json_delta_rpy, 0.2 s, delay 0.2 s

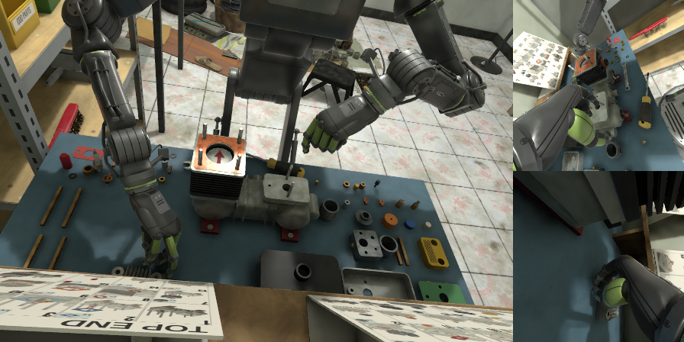R 577 -255 17, 45 -22 -86, 43 90 0, 0, tips 15 42 122, 21 58 124, 4 56 125, -12 104 122, -28 57 109. L 371 73 182, 0 0 -100, -31 95 0, 39, tips 15 -10 124, 15 -84 125, 7 -43 74, -10 -40 66, -21 -39 60. Base. Camera 892 -154 662, -66 13 -74, -1 98 18

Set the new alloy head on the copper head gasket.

{"right": {"position": {"x": -0.8, "y": -0.1, "z": 6.5}, "rotation": {"roll": 0.0, "pitch": 0.1, "yaw": 0.5}, "grip": 0.72, "thumb": {"thumb_x": -1.0, "thumb_y": -44.1, "thumb_z": 2.0}, "index": {"index_x": 0.0, "index_y": 39.2, "index_z": 1.0}, "middle": {"middle_x": 0.0, "middle_y": 36.4, "middle_z": 2.0}, "ring": {"ring_x": 0.0, "ring_y": 8.9, "ring_z": -3.2}, "little": {"little_x": -3.0, "little_y": 37.2, "little_z": -3.0}}}
